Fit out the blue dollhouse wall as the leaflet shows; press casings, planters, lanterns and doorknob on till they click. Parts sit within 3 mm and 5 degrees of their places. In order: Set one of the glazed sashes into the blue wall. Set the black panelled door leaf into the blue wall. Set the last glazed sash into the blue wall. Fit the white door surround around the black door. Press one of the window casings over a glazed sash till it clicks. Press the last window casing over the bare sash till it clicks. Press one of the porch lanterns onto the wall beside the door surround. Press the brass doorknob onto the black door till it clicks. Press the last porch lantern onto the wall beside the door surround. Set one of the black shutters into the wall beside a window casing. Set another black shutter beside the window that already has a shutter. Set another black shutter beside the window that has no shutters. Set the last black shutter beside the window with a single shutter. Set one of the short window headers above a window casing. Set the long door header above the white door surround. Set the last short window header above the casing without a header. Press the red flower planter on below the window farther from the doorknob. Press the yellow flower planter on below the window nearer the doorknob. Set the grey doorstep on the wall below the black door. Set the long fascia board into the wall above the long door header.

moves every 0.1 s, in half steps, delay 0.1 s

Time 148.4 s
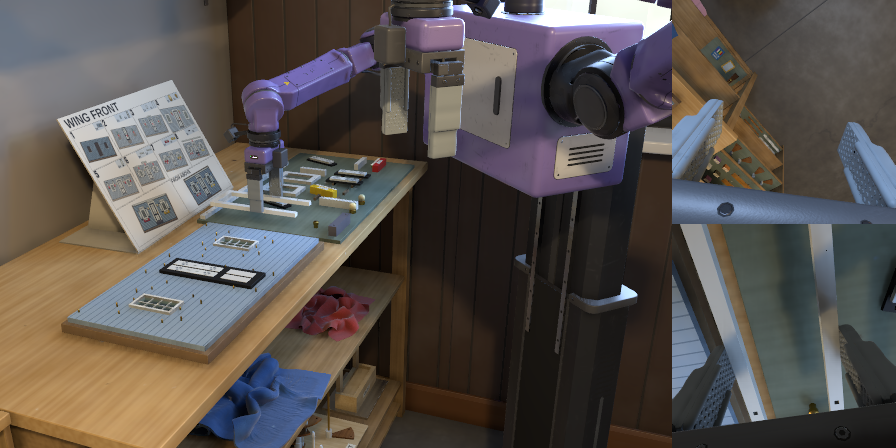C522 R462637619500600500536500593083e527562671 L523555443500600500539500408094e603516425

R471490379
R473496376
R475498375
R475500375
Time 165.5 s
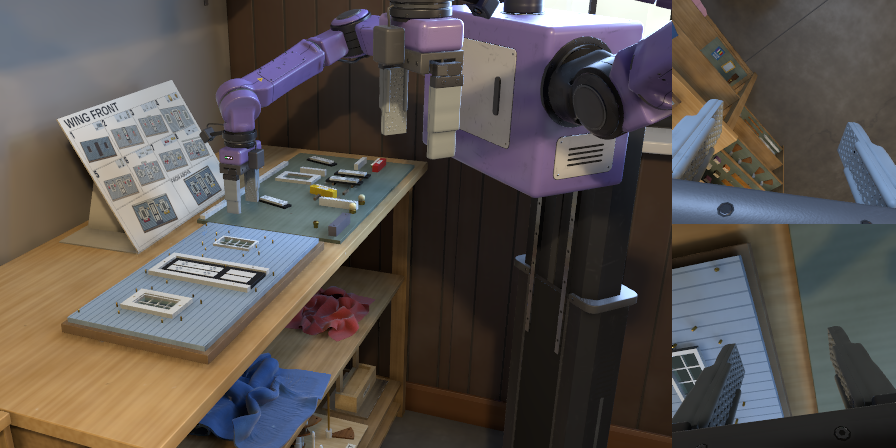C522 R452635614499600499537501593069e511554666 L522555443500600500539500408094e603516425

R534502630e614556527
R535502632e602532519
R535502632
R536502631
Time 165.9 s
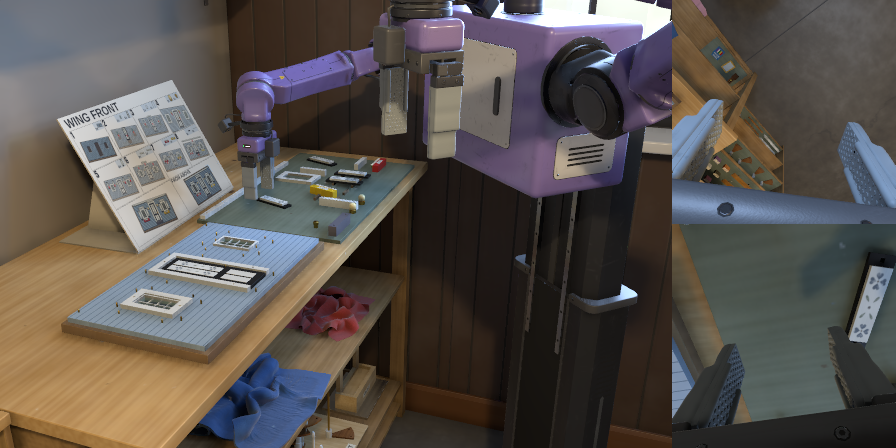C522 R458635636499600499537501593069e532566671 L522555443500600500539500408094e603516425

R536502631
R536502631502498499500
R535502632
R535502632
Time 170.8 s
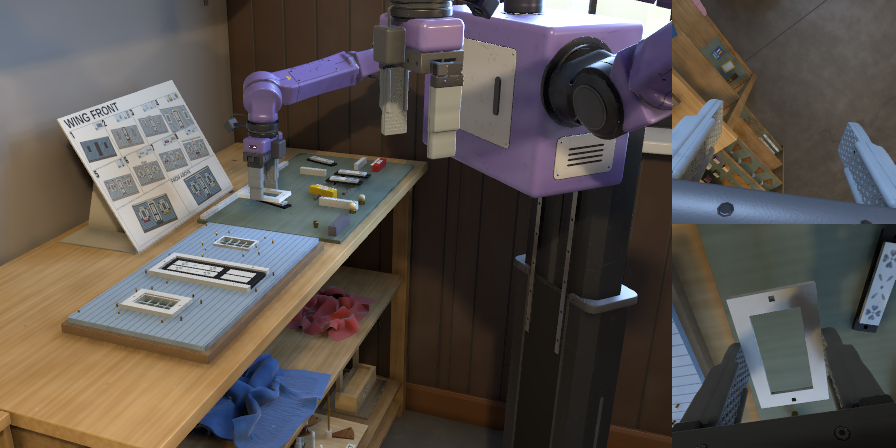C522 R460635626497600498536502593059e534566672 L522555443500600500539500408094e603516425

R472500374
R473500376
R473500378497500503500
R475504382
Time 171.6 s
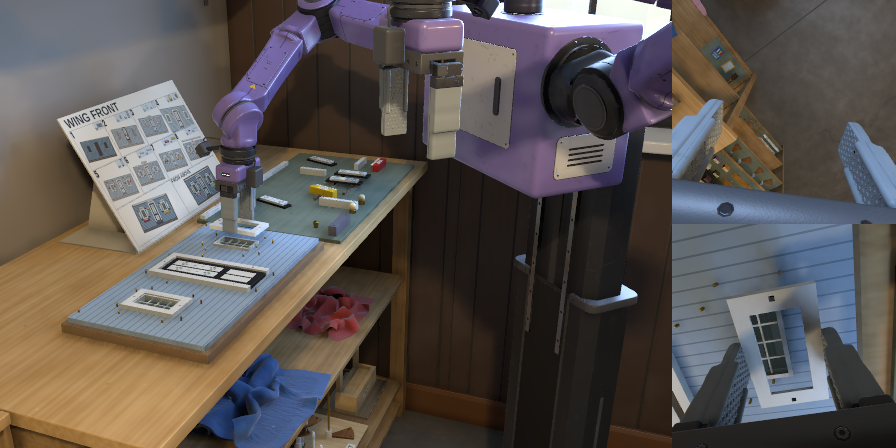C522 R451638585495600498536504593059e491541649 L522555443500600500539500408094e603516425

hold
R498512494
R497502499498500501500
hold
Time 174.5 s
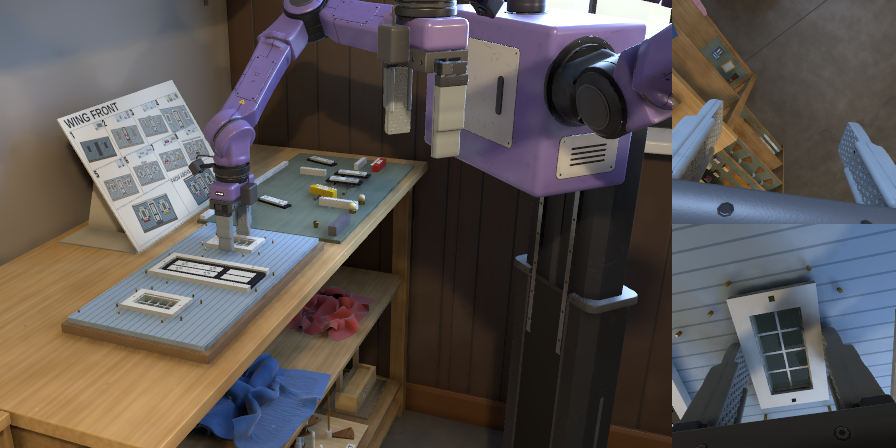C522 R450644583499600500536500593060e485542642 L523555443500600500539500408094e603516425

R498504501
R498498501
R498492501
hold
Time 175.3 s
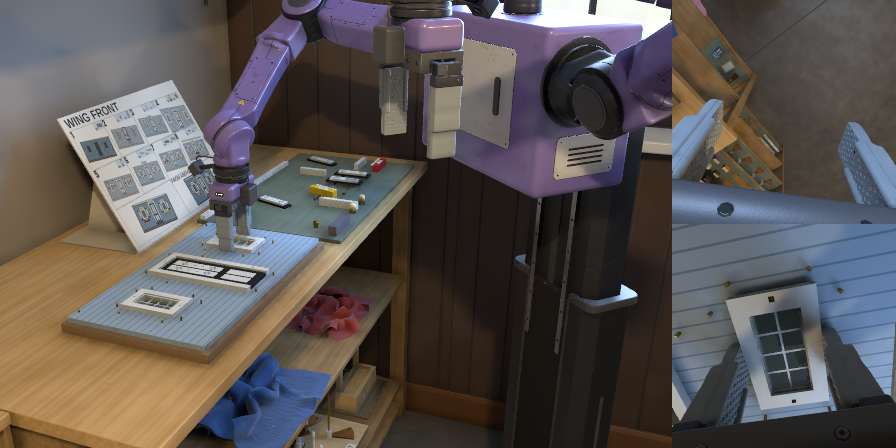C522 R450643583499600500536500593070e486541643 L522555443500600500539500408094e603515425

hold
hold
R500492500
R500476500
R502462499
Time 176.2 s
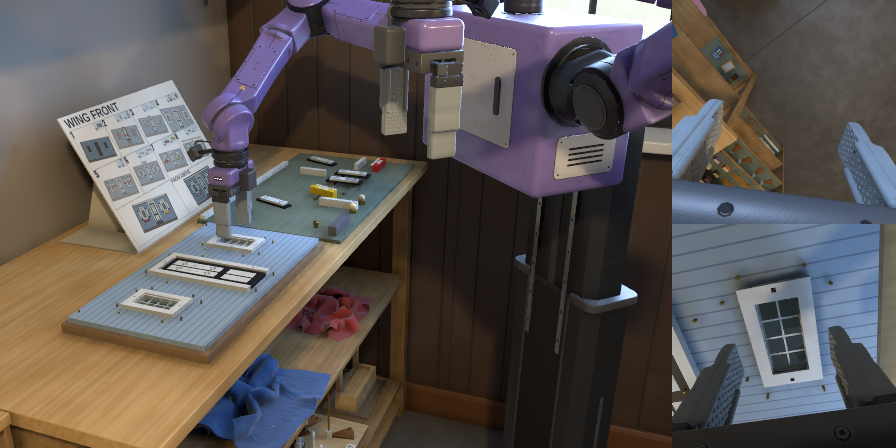C522 R450635583499600500536500593070e488539646 L523555443500600500539500408094e603516425

hold
B500500499
B500500490
R500498500 B500500475
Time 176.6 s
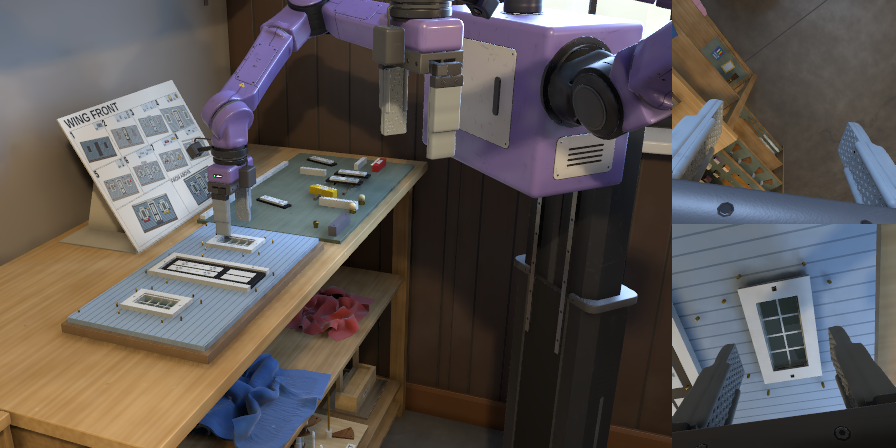C522 R450635583500600500536500593070e488539646 L522555443500600500539500408094e603516425

L499500503 B500500456
R499500504 B500500441
R500502506500502500500 L496498506 B500500432
B500500429
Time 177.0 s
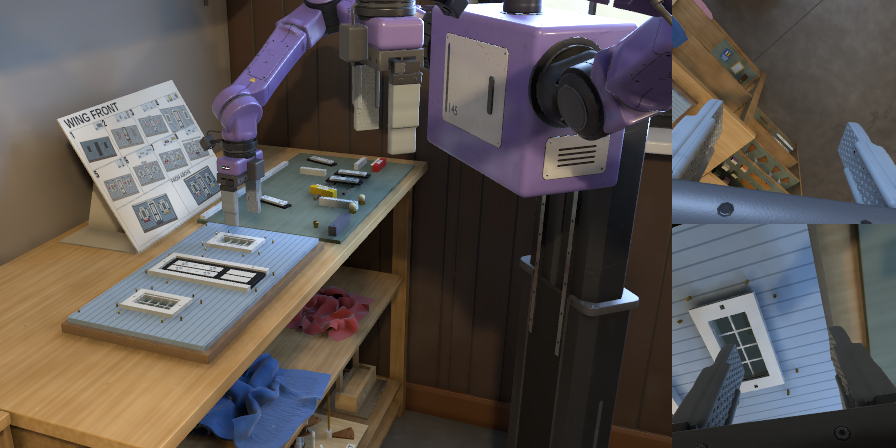C522 R454635597500600500546500589070e499539655 L511555450500600500529500404094e589515424

B500500432
B500500441
B500500455
L501502497 B500500472
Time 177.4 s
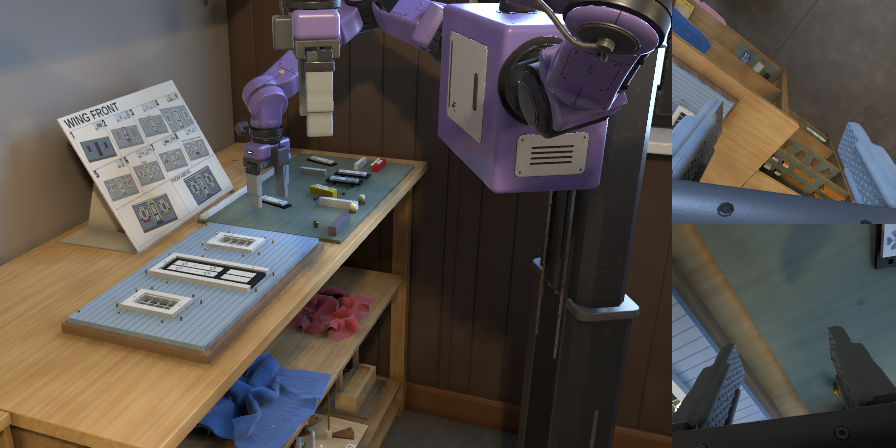C522 R466635622500600500563500578070e520539670 L493555467500600500511500401094e565515426

R499500496
L502502495
L502500495
R499498498
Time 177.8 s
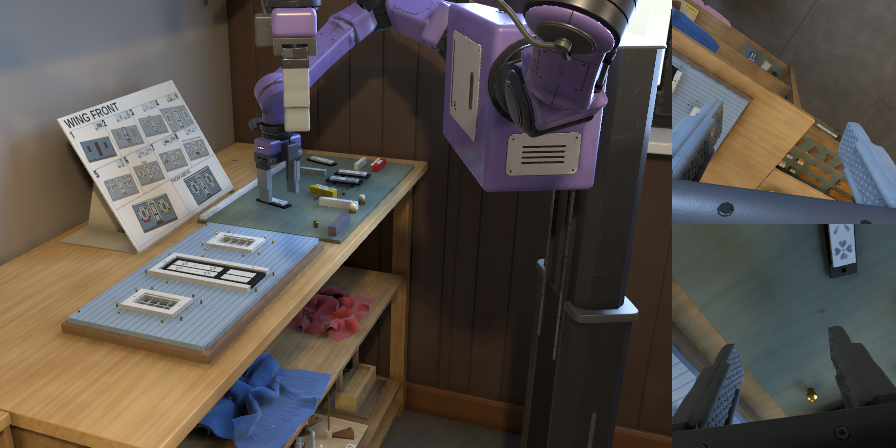C522 R469635627500600500567500575070e526539673 L489555471500600500506500400094e559515427

hold
hold
hold
hold
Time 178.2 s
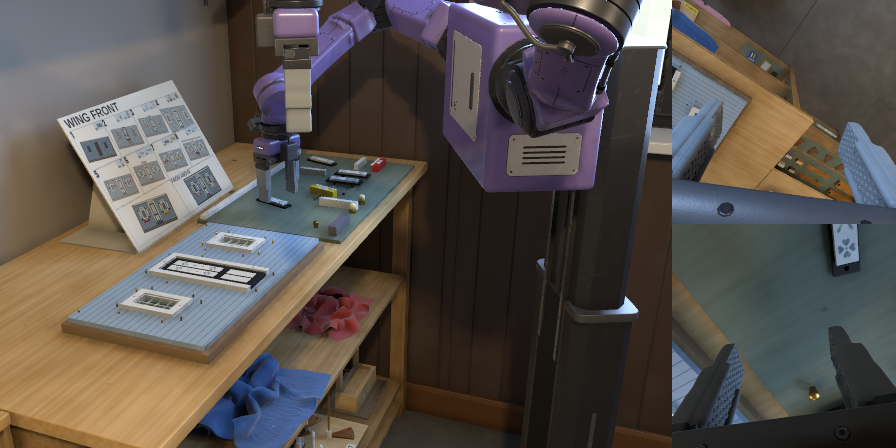C522 R469635627500600500566500575070e526539673 L489555471500600500506500400094e559516427

hold
R521500505500508500474
R540502511500518500500
R557502516500530500500
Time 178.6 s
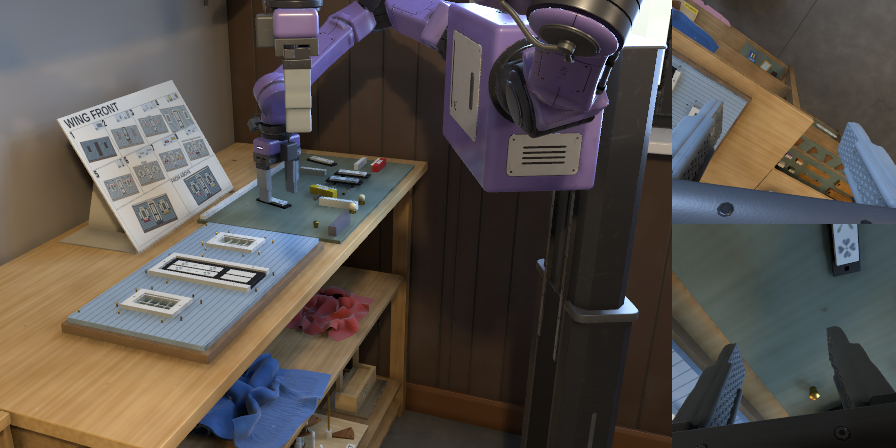C522 R469635627500600500567500574052e526539673 L489555471500600500506500400094e559516427

R561502516500538500500
R561502516500544500500
R560502514500546500500
R559502515500546500500
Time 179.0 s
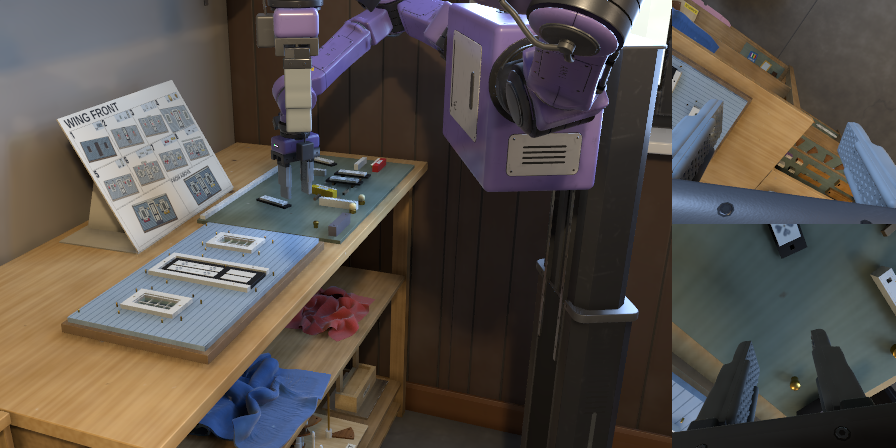C522 R480635630499600500581500559044e536542679 L489555471500600500506500400094e559516427

R559502515499544498500
R559504515499544498500
R560504513500544500500
R560502513500546500500
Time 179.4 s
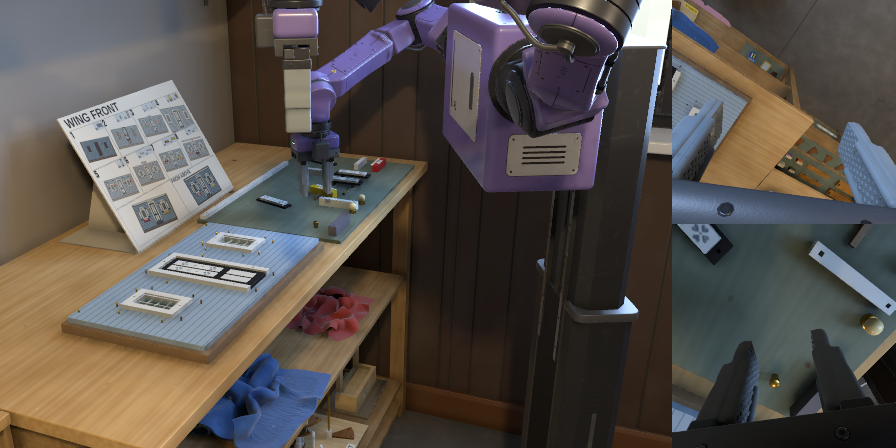C522 R490635632500600500594501534044e550551684 L489555471500600500506500400094e559516427

R560502514500544500500
R559502517499544498500
R559504517501542497500
R554502515502534499500
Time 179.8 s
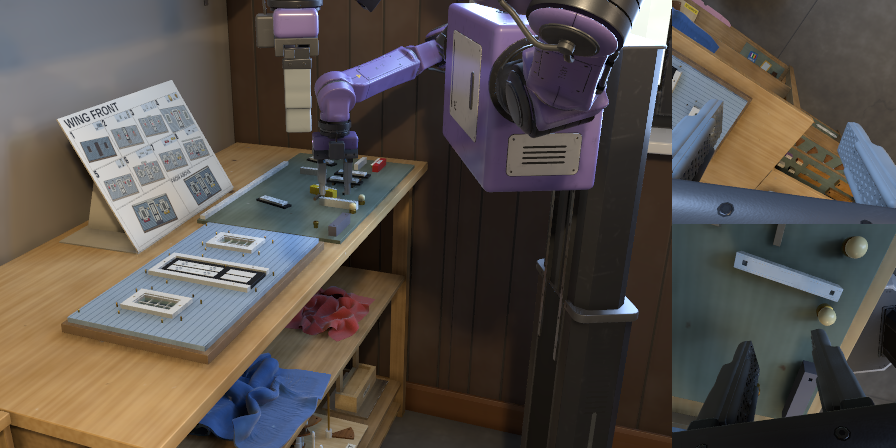C522 R500636635499600499600501507044e568565684 L489555471500600500506500400094e559516427

R549502512502524499500
R531500510
hold
R503500501
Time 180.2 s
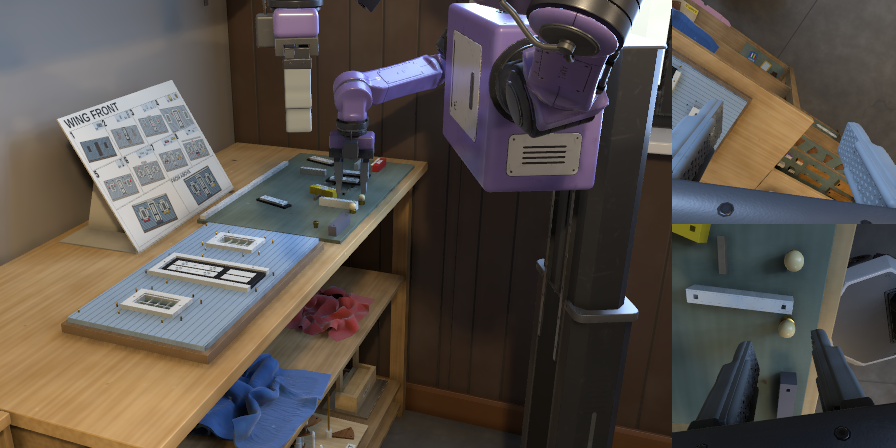C522 R509636637499600500599501490044e580570680 L489555471500600500506500400094e559515427

hold
hold
R500520500499502498488
R500538500
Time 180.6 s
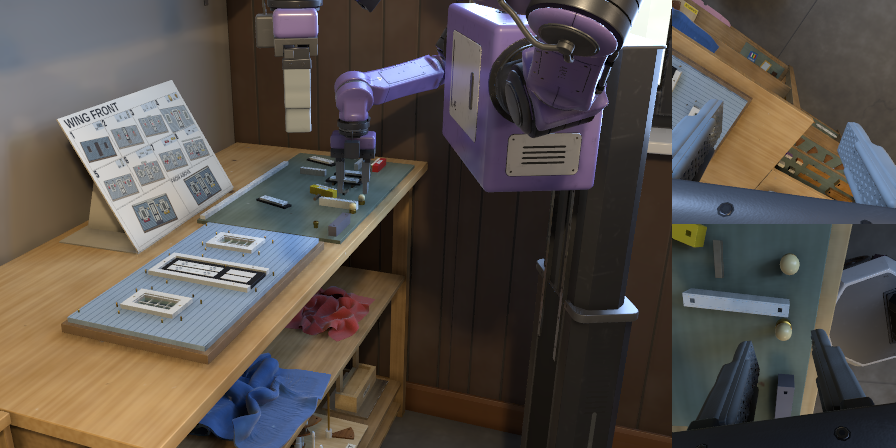C522 R509636637499600500599501490041e580570681 L489555471500600500506500400094e559515427

R500550500
R498548501
R498540501
R500532500
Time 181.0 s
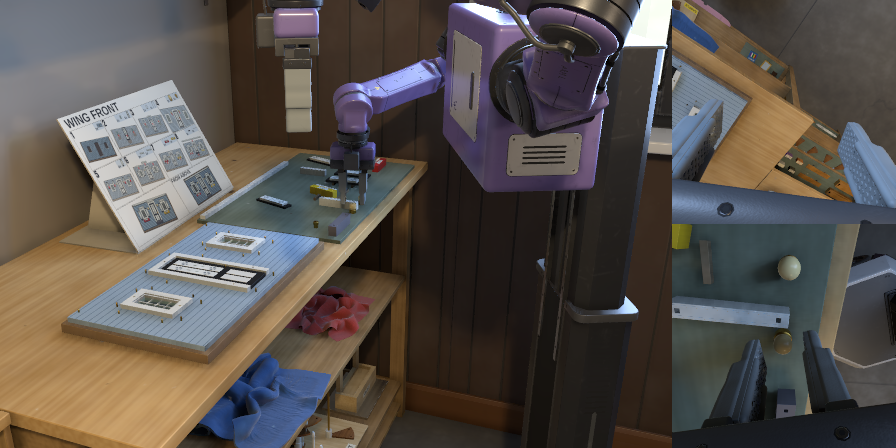C522 R509644637500600500599500489032e578570681 L489555471500600500506500400094e559516427

R500518500
hold
hold
hold
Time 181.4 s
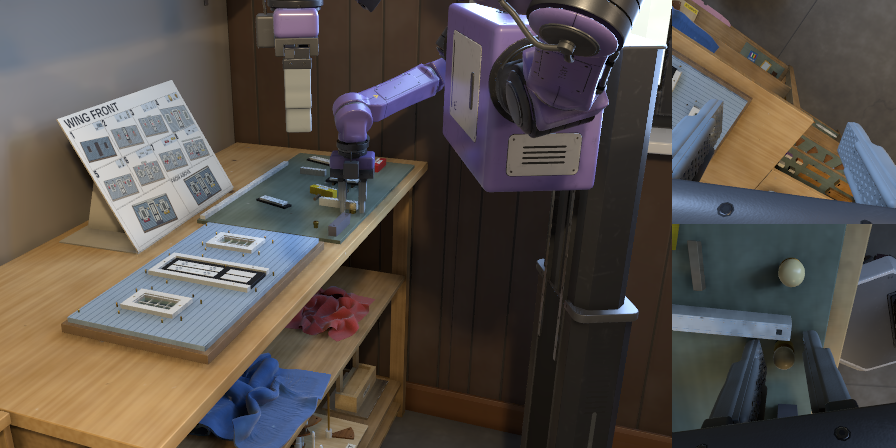C522 R509648637500600500599500489032e577570681 L489555471500600500506500400094e559516427

R500500500500500500468
hold
hold
hold
R500488500
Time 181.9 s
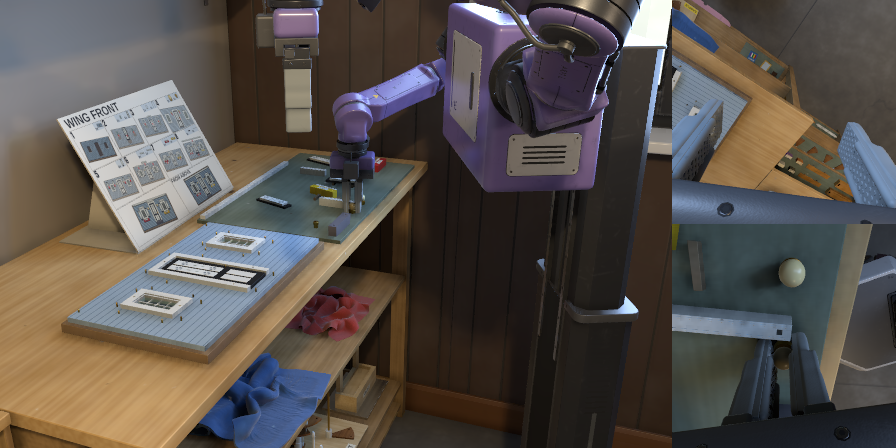C522 R509648637500600500599500489015e577570681 L489555471500600500506500400094e559516427

R502466499
R490444489
R470430470500502500500
R450438450
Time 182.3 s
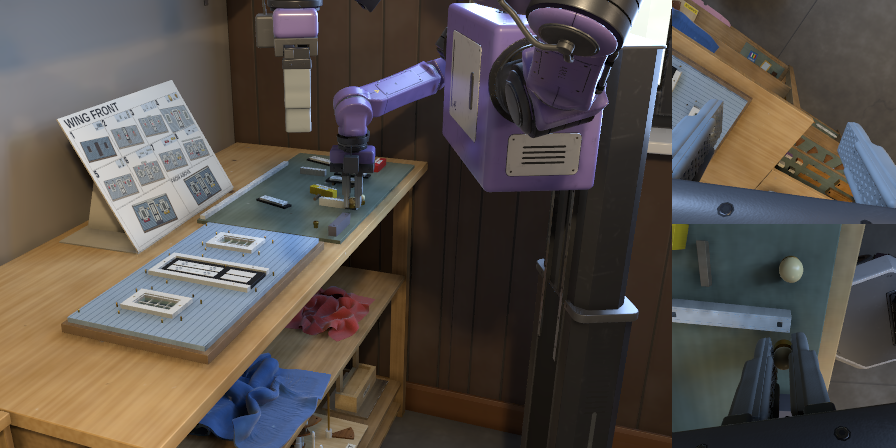C522 R508641636500600500599500489015e576569682 L489555471500600500506500400094e559515427

R439460441500504500500
R437482442500506500500e341372508
R433492443500510500500e325340480
R422494430500512500500
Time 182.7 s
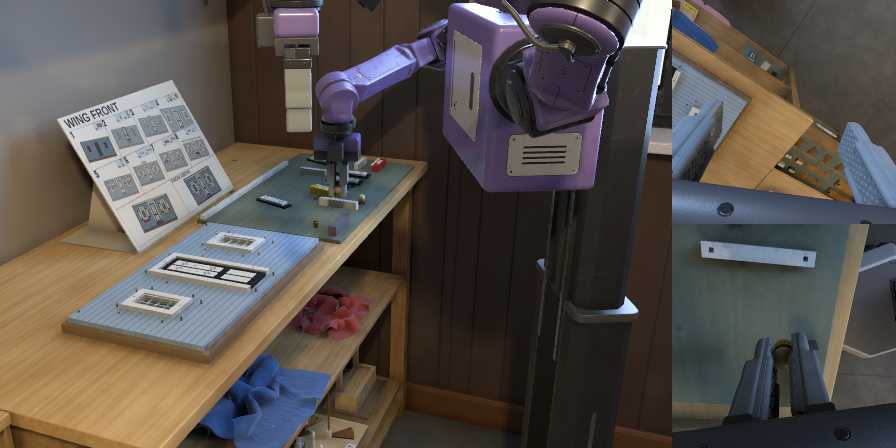C522 R499635628500600501599500487015e557558684 L489555471500600500506500400094e559516427

R413498410498512501500
R404500398496510501500
R402500397496510501500
R400500400496512501500
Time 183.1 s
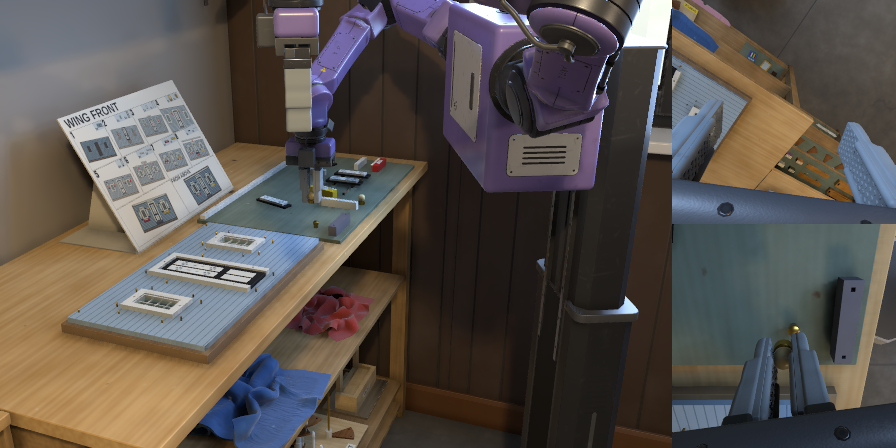C522 R485634615500600502598500480015e526536672 L489555471500600500506500400094e559516427

R401500402496512501500
R401500402496512501500
R401500402496512501500
R399500402499512503500
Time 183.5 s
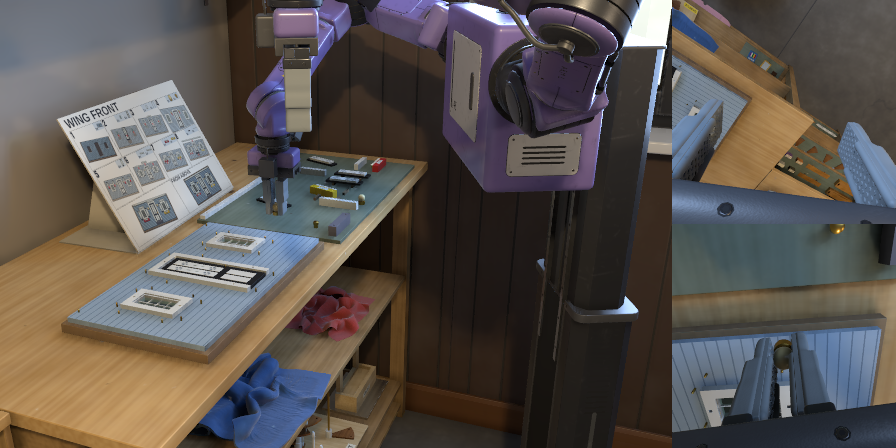C522 R468634597501600501596500473015e508535656 L489555471500600500506500400094e559516427

R401502402499512503500
R402502403499510503500
R408508410499510503500
R419516423
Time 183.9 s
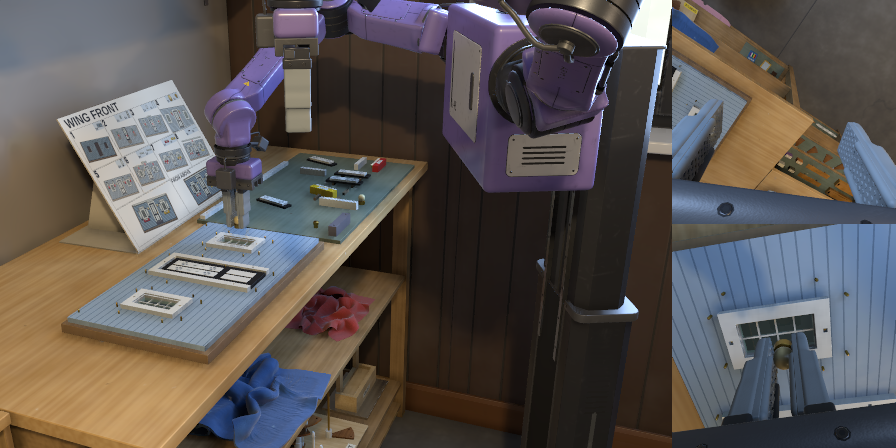C522 R448634578501600501594500466015e495541632 L489555471500600500506500400094e559516427

R435528438499504503500
R455536459
R475536477
R489524493
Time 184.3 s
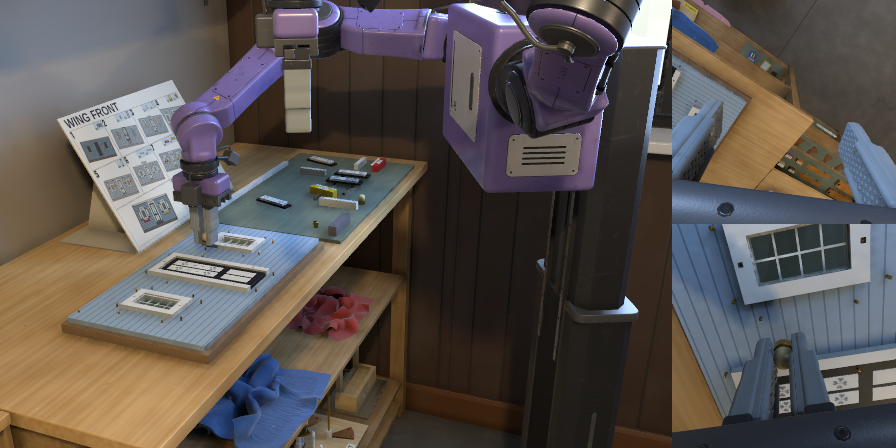C522 R438639568500600501593500464015e492549620 L489555471500600500506500400094e559516427

hold
hold
hold
hold
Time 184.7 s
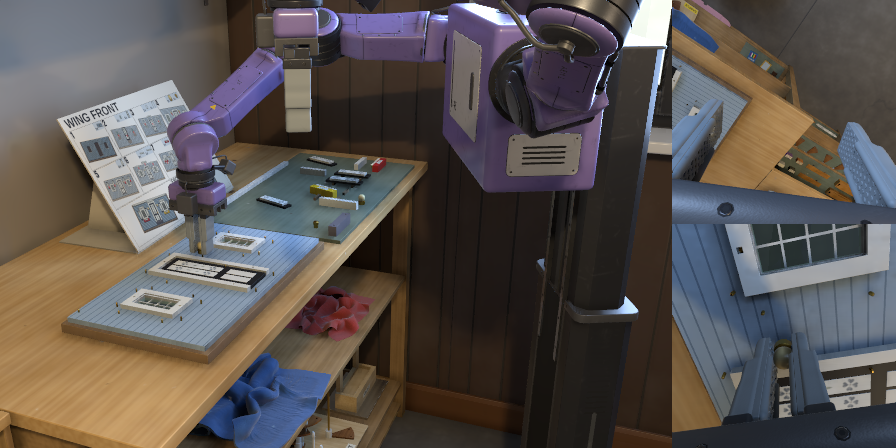C522 R437641568500600500593501464015e492550620 L489555471500600500506500400094e559516427

R500504500
R500506500
R501506502
R501506502
R501506502
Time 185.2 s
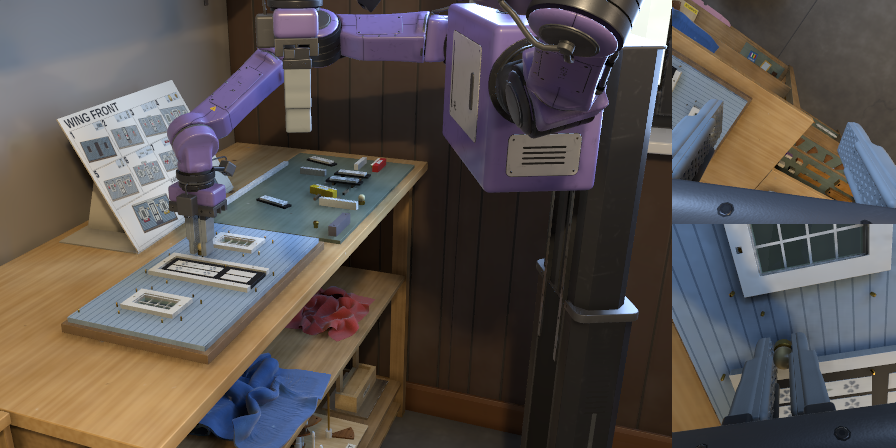C522 R437642568500600500593500464015e492550619 L489555471500600500506500400094e559516427

R500508500
R500508500
hold
R500504500
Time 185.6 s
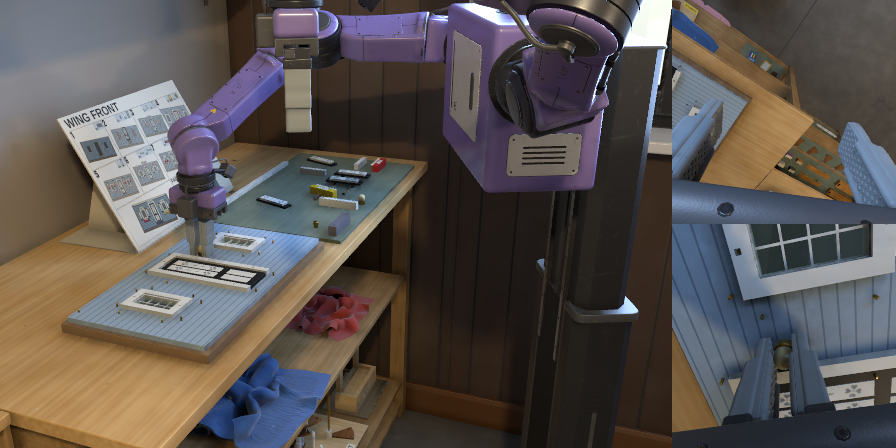C522 R437643568500600500593500464015e492551619 L489555471500600500506500400094e559516427

R500504500499500498500
hold
hold
hold
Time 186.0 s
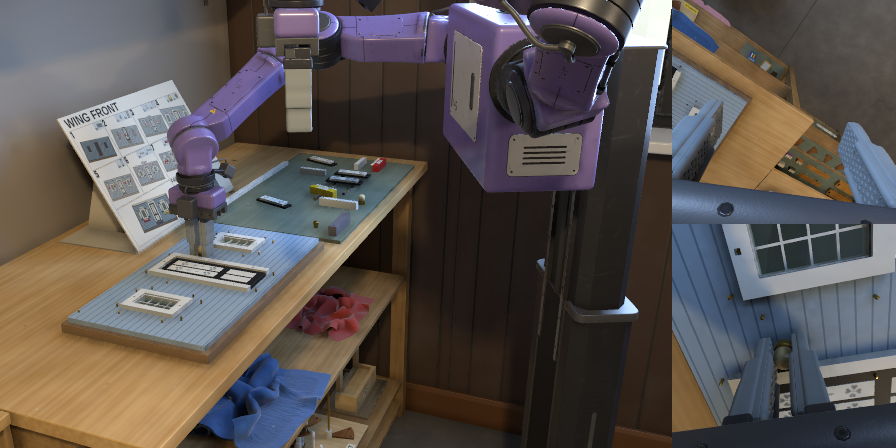C522 R437643568500600500593500464015e492551619 L489555471500600500506500400094e559516427

R500512500
R500518500
R500524500
R500530500500500500500
hold
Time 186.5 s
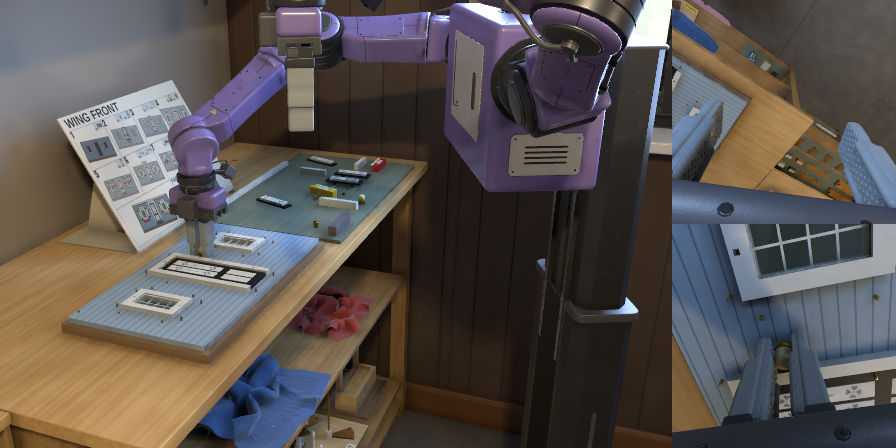C522 R437643568500600500593500463015e492552619 L490555471500600500506500400094e559516427

hold
R500516500
R501504502
R500498500
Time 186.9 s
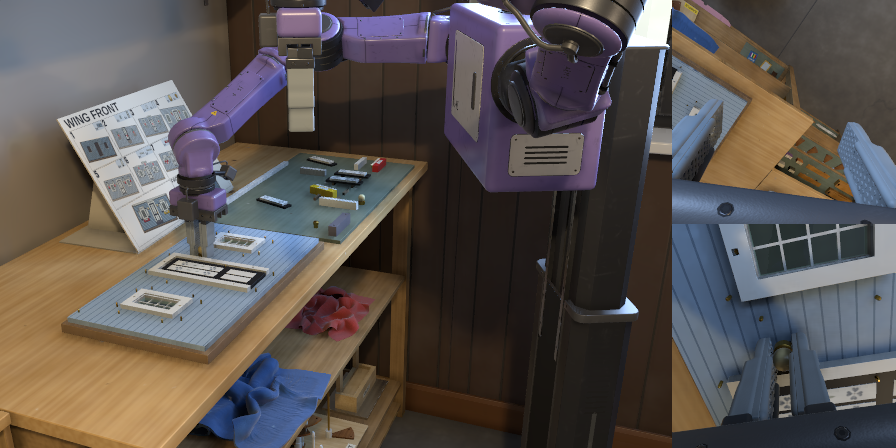C522 R437644568500600500593501463015e492552619 L490555471500600500506500400094e559516427

R500492500
hold
hold
hold
R500490500498500501529
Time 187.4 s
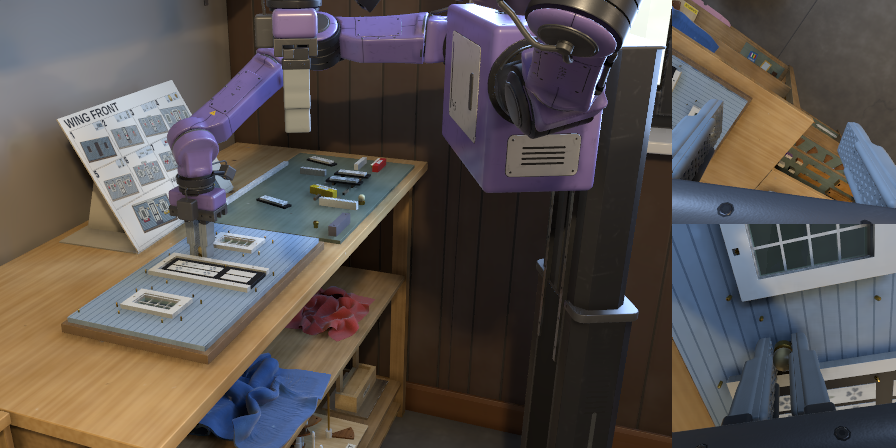C522 R437644568500600500593500464015e492551619 L489555471500600500506500400094e559516427

hold
hold
hold
R503492501
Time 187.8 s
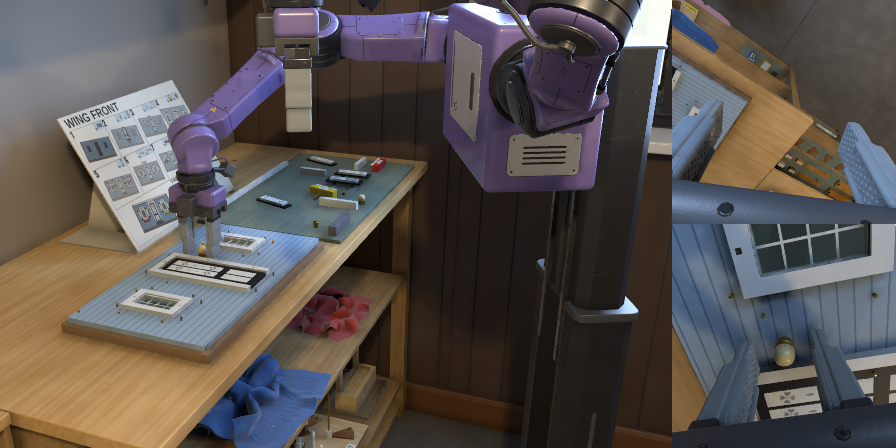C522 R437642568500600500593500464044e492551620 L489555471500600500506500400094e559516427

R505470502
R521458518500498500500
R548460545500494500500
R574476571502486499500
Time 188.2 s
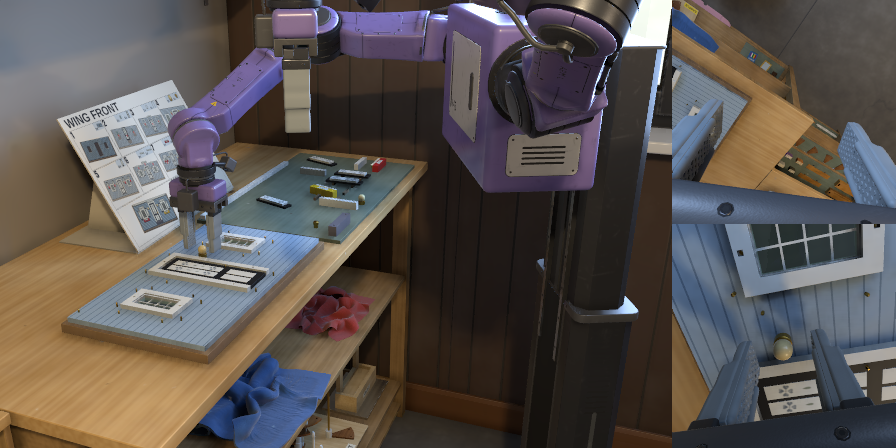C522 R439637569500600500593500464044e493545625 L489555471500600500506500400094e559516427

R590488587502476499500
R599498592502470499500
R601502593499466498500
R603504593499466498500
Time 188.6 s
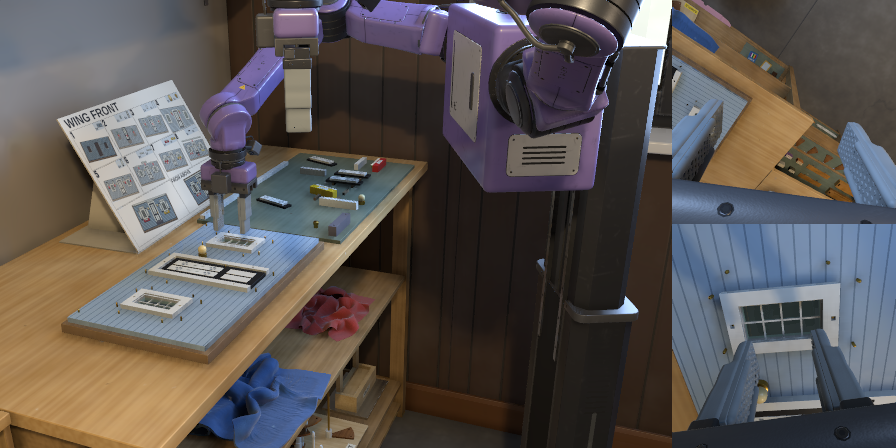C522 R454635584499600500597501477044e500539644 L489555471500600500506500400094e559516427

R603504593501464497500
R603502591501466497500e570480588
R601502591501466497500
R592502584501468497500
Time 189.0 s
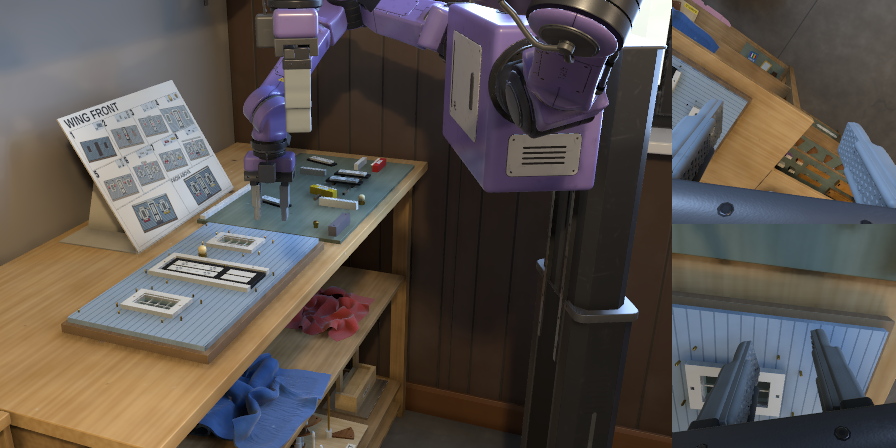C522 R470635598499600500600501496044e509536657 L489555471500600500506500400094e559516427

R585504576502472499500
R568504561502480499500
R553502547502488499500
R535502532
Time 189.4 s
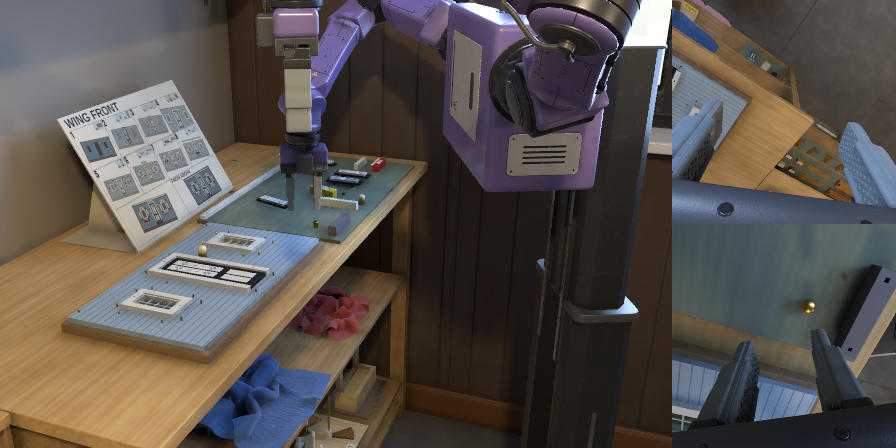C522 R485636611499600500599501513044e524536671 L489555471500600500506500400094e559516427

hold
R506502506
hold
hold
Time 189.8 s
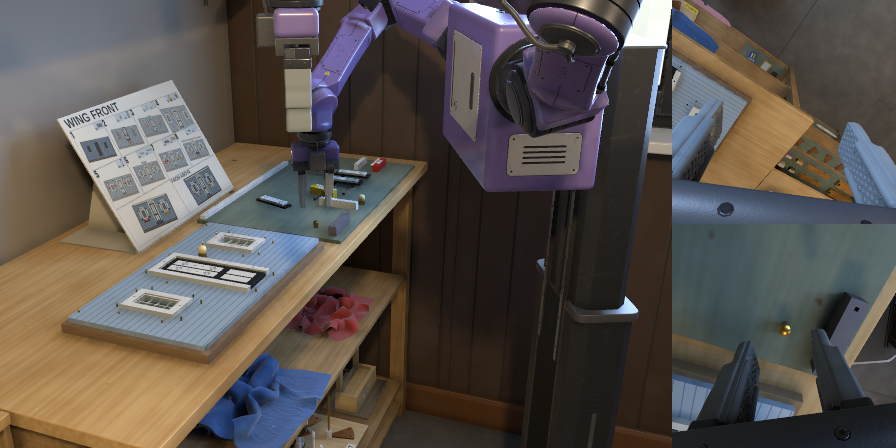C522 R489636615499600500599501515044e529537674 L489555471500600500506500400094e559515427

R501518502499500498484
R501536502
R501550502
R500548500
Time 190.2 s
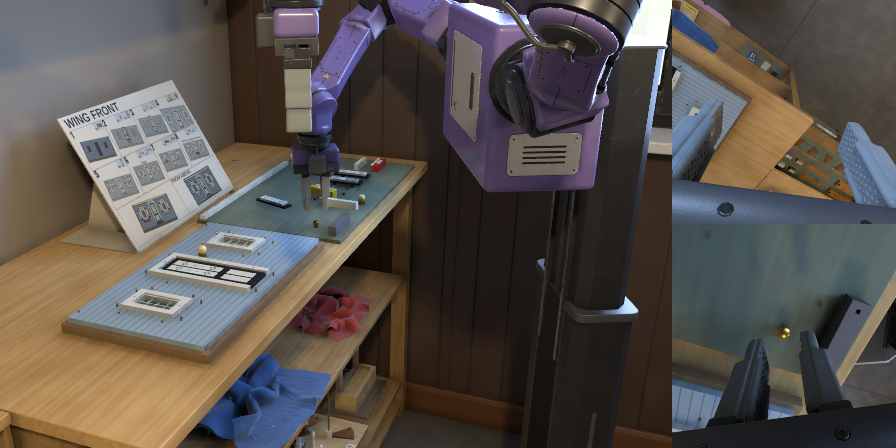C522 R489639615500600500599500515028e528537674 L489555471500600500506500400094e559515427

R500540500
R500530500
R500518500
hold
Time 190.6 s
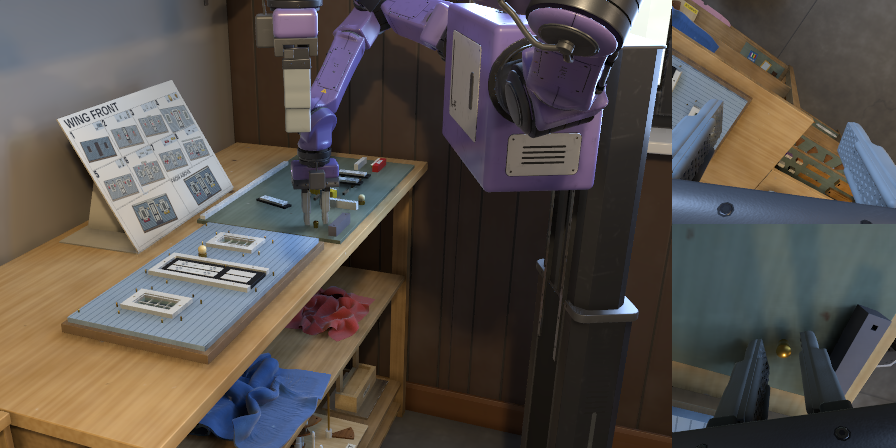C522 R489647615500600500599499515028e523540672 L489555471500600500506500400094e559515427

hold
hold
R502500499500500500472
hold
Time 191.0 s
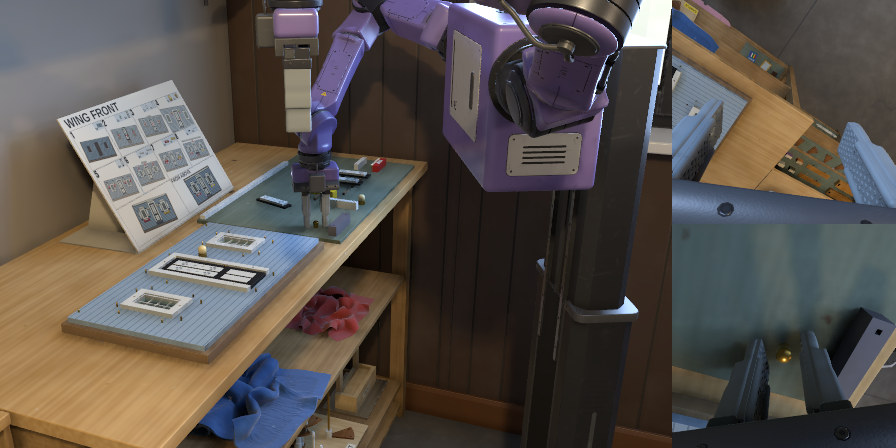C522 R489647615500600500599500515023e523540672 L489555471500600500506500400094e559515427

hold
hold
R498496501
R498478501
R497456497
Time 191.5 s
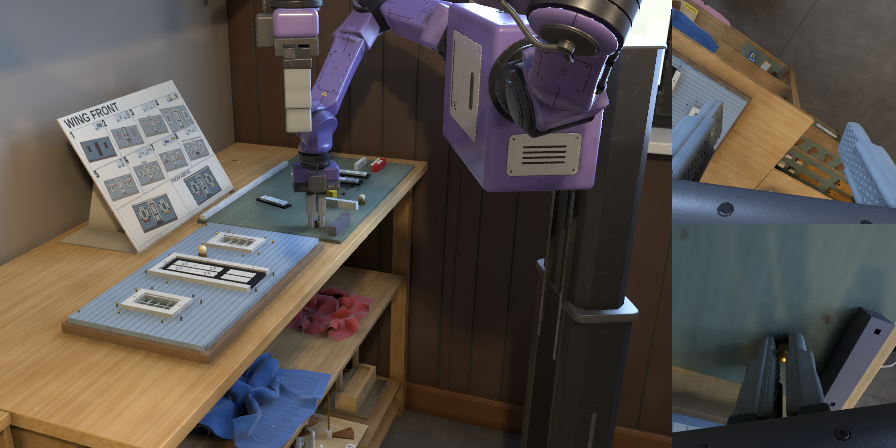C522 R489647615500600500599500515011e523540672 L489555471500600500506500400094e559515427

R488436479
R473432454
R452446426
R438468405
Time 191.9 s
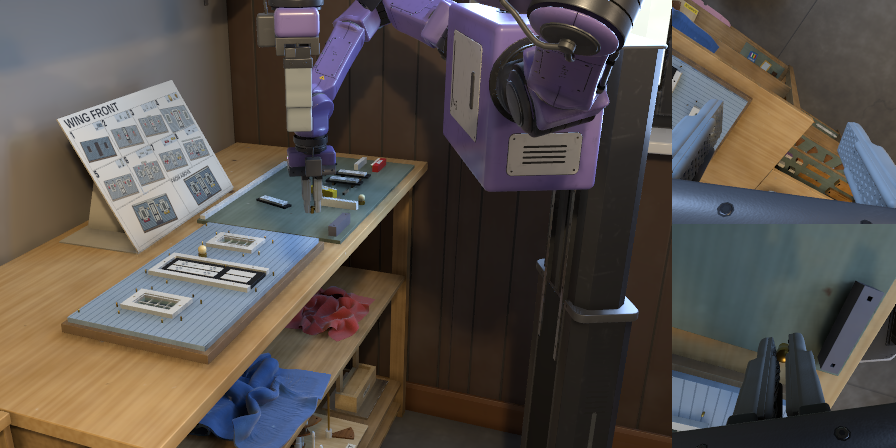C522 R486636611500600500599500515011e524537671 L490555471500600500506500400094e559515427

R431486391
R430496387
R432498386
R432500386
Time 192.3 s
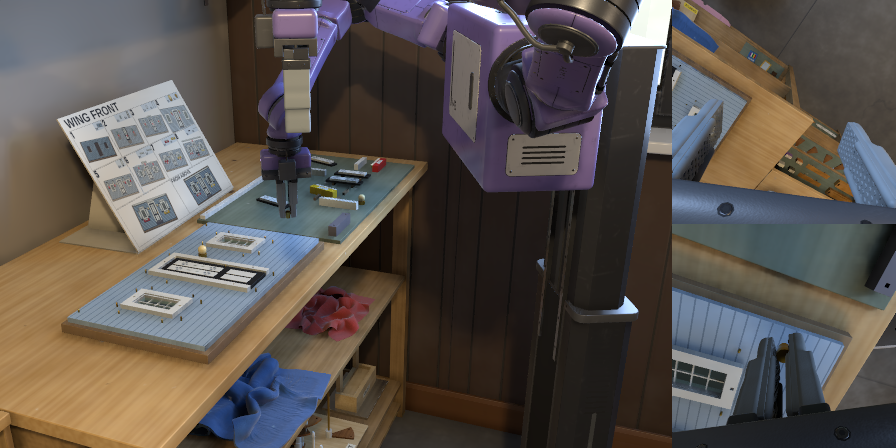C522 R474634592501600501599499515011e509534657 L489555471500600500506500400094e559515427

R432500386
R430500387
R431502389
R432504393499500503500
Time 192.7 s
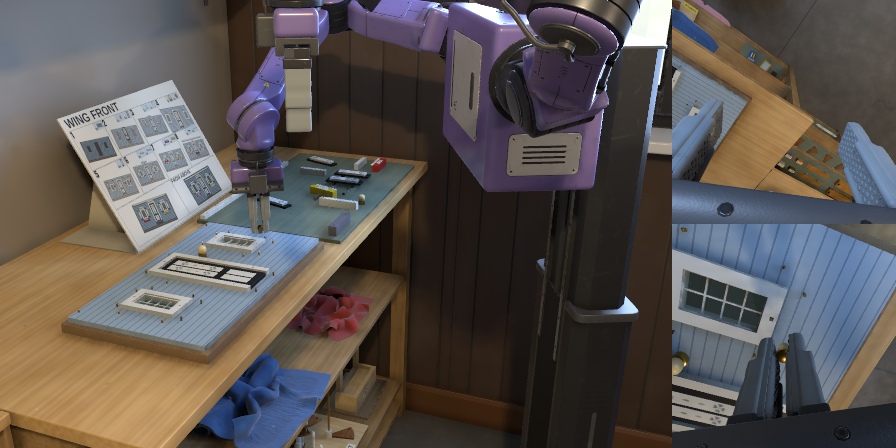C522 R462634573501600501599499515011e498537639 L489555471500600500506500400094e559515427

R440510405
R448516421
R463526445
R475530466
